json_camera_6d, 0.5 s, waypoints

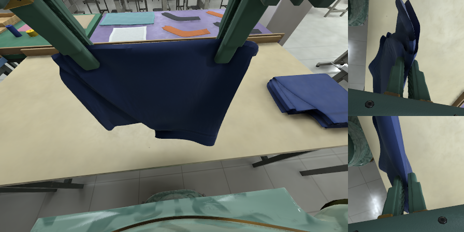R 69 -94 162, -7 37 93, -8 -93 37, 8. L -116 -82 155, 12 36 93, -13 -92 37, 8. Base. Head -6 57. Camera 419, 0 -54 -84
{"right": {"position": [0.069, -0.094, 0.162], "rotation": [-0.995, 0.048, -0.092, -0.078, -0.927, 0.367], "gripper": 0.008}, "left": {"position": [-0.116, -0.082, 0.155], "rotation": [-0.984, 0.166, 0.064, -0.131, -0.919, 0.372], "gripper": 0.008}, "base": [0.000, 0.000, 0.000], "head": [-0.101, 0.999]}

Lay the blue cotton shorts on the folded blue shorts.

{"right": {"position": [0.070, -0.094, 0.162], "rotation": [-0.995, 0.047, -0.091, -0.077, -0.928, 0.365], "gripper": 0.004}, "left": {"position": [-0.116, -0.081, 0.155], "rotation": [-0.984, 0.164, 0.061, -0.131, -0.920, 0.370], "gripper": 0.005}, "base": [0.001, -0.145, 0.000], "head": [-0.102, 0.999]}
